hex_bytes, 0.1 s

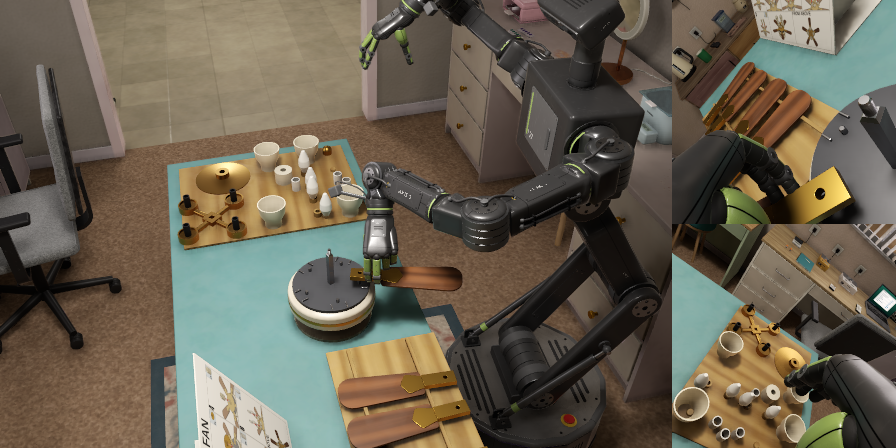R 104 787 1632, 0 100 0, -99 0 -12, 96, tips 15 -12 123, 21 106 124, 4 106 125, -13 107 122, -28 104 102. L 47 1075 1149, 3 100 0, 9 0 100, 23, tips 14 -27 124, 24 -65 125, 5 -66 125, -9 -41 58, -20 -38 54. Base. Camera 1220, -2 63 78, 100 4 0

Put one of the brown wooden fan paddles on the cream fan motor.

8008008008008008000008008008008008008008008008008008008008008008008098098027FF8007D6E9B800800800800800800800800800800800800800800800800800800
